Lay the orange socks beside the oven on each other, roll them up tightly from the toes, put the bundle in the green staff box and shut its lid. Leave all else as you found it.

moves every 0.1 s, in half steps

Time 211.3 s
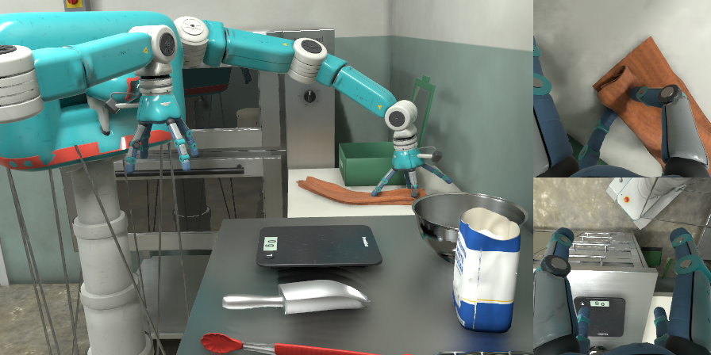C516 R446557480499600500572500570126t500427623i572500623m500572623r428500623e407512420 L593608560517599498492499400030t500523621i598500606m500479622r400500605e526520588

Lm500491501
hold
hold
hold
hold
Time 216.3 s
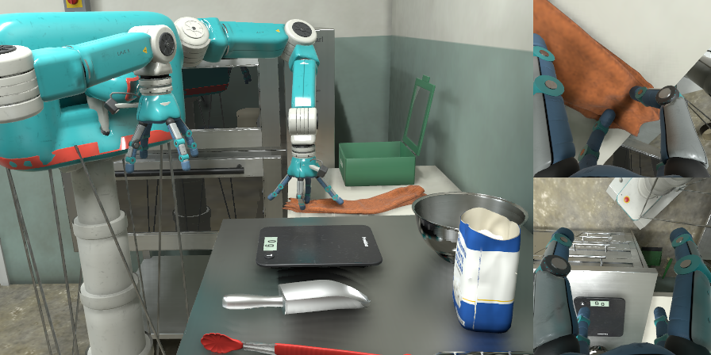C516 R446557481499600500572500570126t500427623i572500623m500572623r428500623e407512420 L520608548500600501470501405029t500521623i593500611m500479623r408500612e521509607

L492508433498476500500
L489508439498478500500
L480508456498482502500
L472508474498486502500t500504501e506518478
L477508488
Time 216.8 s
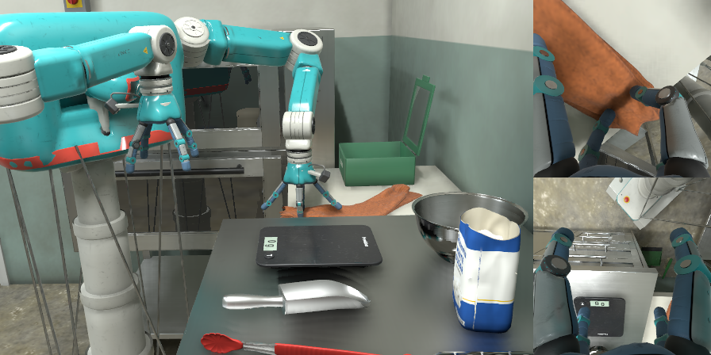C516 R447557481499600500572500570126t500427623i572500623m500572623r428500623e407512420 L516608536500600500486500401029t500522623i593500611m500479623r408500612e524515598

hold
L494508501
Lm500497502
Lt500502501
hold
Lm500496502
hold
L496502502500496502500t500508501m500490502
L494482501500488502500t500518500m500479501
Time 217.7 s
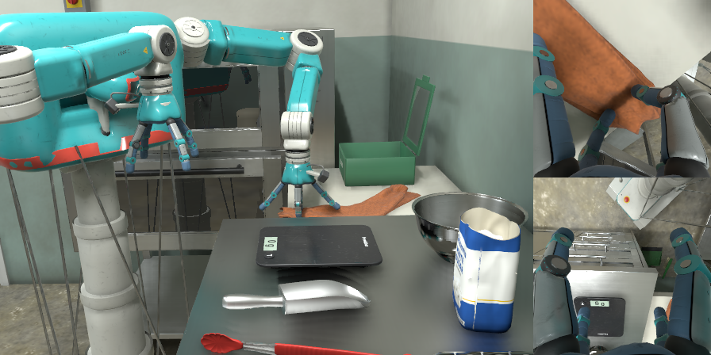C516 R447557480499600500572500570126t500427623i572500623m500572623r428500623e407512420 L515607536500600500489500401035t500525624i593500611m500477623r408500612e524515598

L496464502500474500500t500529498m500467499
L500462502500456500500t500525498m500470498
L498472502500442500500t500511499m500486498
L498480502500436500500t500501501m500498500
L498484502500434500500t500497501m500504500
